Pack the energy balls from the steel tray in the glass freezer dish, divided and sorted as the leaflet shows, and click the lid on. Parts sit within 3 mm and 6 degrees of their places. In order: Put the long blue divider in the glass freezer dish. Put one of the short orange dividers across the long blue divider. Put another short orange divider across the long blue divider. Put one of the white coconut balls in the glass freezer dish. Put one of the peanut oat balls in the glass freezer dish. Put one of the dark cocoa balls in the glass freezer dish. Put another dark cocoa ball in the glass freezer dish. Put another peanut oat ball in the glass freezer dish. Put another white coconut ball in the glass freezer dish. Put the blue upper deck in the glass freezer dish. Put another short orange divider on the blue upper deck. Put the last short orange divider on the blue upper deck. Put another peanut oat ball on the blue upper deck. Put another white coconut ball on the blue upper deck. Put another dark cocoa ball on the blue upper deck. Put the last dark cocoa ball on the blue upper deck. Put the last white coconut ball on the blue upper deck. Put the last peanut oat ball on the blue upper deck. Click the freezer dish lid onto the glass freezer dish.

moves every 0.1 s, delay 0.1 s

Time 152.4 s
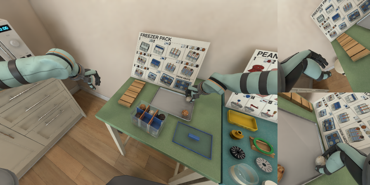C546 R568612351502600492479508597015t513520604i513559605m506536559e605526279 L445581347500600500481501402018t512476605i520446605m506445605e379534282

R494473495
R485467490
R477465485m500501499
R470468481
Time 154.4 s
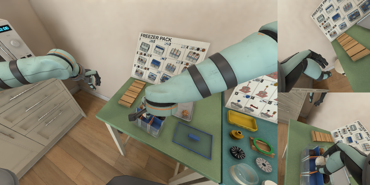C546 R505590314502600492480508598016t513520604i513559605m505537556e570502286 L446581347500600500481501402018t512476605i520446605m506445605e379534282

hold
R502507499
R503516499
R502516499
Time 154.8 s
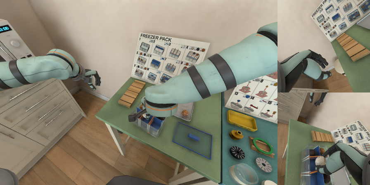C546 R506592314502600492480508598016t513520604i513559605m505537556e570503286 L445581347500600501481501402018t512476605i520446605m506445605e379534282

R501512499
R501506498
R501501498
hold
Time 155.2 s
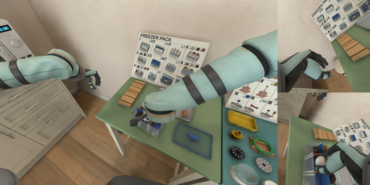C546 R506598314502600492480509598016t513520604i513559605m505537556e569507288 L445581347500600500481501402018t512476605i520446605m506445605e379534282

hold
hold
hold
R501498499t500504499i501496499
R501497499t500501500i500499500
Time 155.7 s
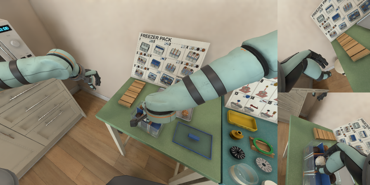C546 R506598314502600492480509598016t513520604i513559605m505537556e569507289 L445581347500600500481501402018t512476605i520446605m506445605e379534282

R501496499t500499500i500501500
R501494499t500499500i500502500
R501489498t500498500i500502500
R502484499t500497500i500502500
